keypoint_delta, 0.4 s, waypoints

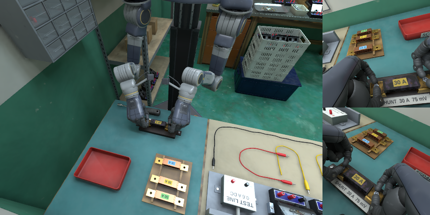R -63 596 416, 37 93 1, 0 1 -100, 0, tips 17 35 106, 19 57 108, 7 44 69, -10 40 61, -21 40 55. L 31 596 390, -37 93 0, 0 0 100, 0, tips 18 -36 106, 18 -57 108, 7 -44 68, -10 -40 61, -21 -40 55. Base. Camera 633, 0 77 64, 100 0 0

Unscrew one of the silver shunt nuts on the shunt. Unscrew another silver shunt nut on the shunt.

R503501486489500527504499530t501507497i501493496m500500496r500502496l500500498 L497500516498501467512501469t500494497i501508496m500500495r500498496l500499497 B500500500
